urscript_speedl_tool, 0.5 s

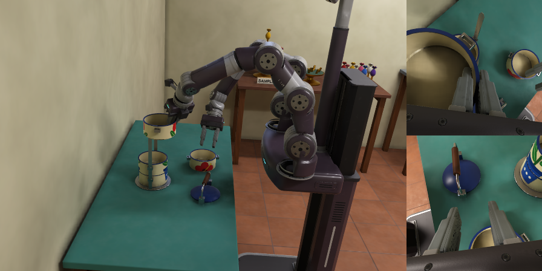R 58 725 1487, -17 73 -66, -98 -4 21, 42. L -88 573 1352, -29 83 47, 85 -1 53, 11. Base. Camera 877, 2 42 91, 100 -5 0

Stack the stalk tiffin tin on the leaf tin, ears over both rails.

speedl(in_tool([-0.001, 0.000, 0.000, 0.00, 0.00, 0.00]), a=5) # right
rq_move(141) # right
speedl(in_tool([0.114, -0.027, 0.095, 0.01, 0.00, -0.01]), a=5) # left
rq_move(254) # left
set_base([0.000, 0.000, 0.000])
